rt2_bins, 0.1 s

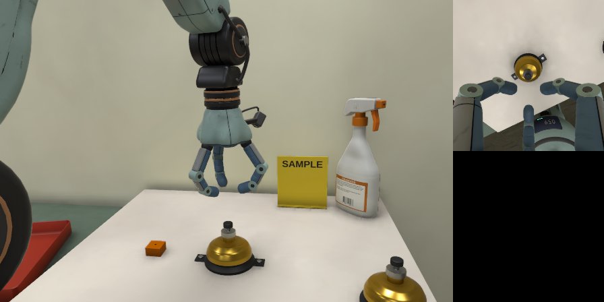R 390 15 139, 1 0 -100, -70 -72 -1, 41, tips 0 -28 133, 25 14 132, -24 14 132. Base. Camera -105 -309 362, 81 53 -25, 53 -85 -4

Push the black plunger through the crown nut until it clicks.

1 128 128 128 128 128 128 181 128 128 128 128 128 128 128 128 128 128 128 128
